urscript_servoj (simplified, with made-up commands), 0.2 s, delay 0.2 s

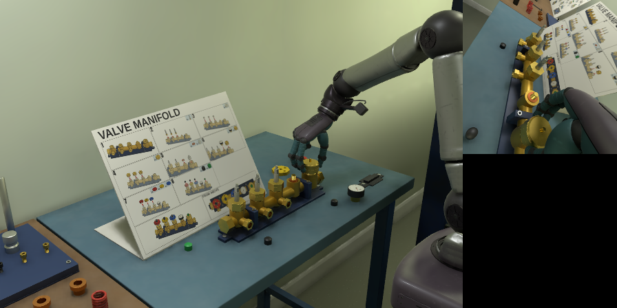R joints 19 23 -3 96 42 68 -108, 501 -49 88, 0 0 -100, 38 93 0, 40, tips 15 17 124, 24 72 125, 6 72 125, -10 43 56, -22 42 51. Torso joints 604. Base. Camera -216 966 632, 65 -65 -38, -71 -70 -1
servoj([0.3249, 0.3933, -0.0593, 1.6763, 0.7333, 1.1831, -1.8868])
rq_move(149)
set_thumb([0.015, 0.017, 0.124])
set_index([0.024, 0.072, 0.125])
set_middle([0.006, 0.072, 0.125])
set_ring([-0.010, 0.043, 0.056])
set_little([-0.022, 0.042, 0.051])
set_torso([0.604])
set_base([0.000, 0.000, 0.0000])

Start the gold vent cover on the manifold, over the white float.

servoj([0.1417, 0.1625, -0.1526, 1.9858, 0.7275, 0.5497, -1.1218])
rq_move(189)
set_thumb([0.017, 0.040, 0.119])
set_index([0.023, 0.062, 0.124])
set_middle([0.006, 0.061, 0.122])
set_ring([-0.010, 0.042, 0.056])
set_little([-0.021, 0.042, 0.051])
set_base([0.000, 0.000, -0.0001])
